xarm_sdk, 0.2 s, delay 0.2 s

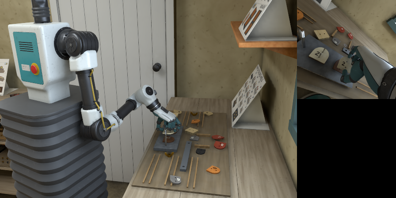R 341 -360 871, 0 0 -100, 32 -95 0, 29, tips 15 18 107, 17 79 108, 6 45 63, -10 43 55, -22 42 51. Base. Camera -781 -1001 1486, 79 52 -32, 54 -84 -4
arm.set_servo_cartesian([341.4, -360.3, 870.7, 179.9, -0.1, 18.5])
arm.set_gripper_position(253)
arm.move_thumb(15.4, 18.1, 106.7)
arm.move_index(16.6, 78.6, 108.0)
arm.move_middle(6.1, 44.8, 63.0)
arm.move_ring(-9.8, 43.4, 55.4)
arm.move_little(-21.8, 41.6, 50.8)
base.move(0.0, 0.0, 0.0)

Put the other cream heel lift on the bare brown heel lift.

arm.set_servo_cartesian([341.6, -360.3, 846.0, 180.0, 0.0, 18.5])
arm.set_gripper_position(121)
arm.move_thumb(14.9, 21.9, 105.1)
arm.move_index(16.9, 72.4, 106.1)
arm.move_middle(6.1, 44.8, 62.9)
arm.move_ring(-9.9, 43.7, 55.2)
arm.move_little(-21.0, 40.7, 51.4)
base.move(0.1, 0.0, 0.0)
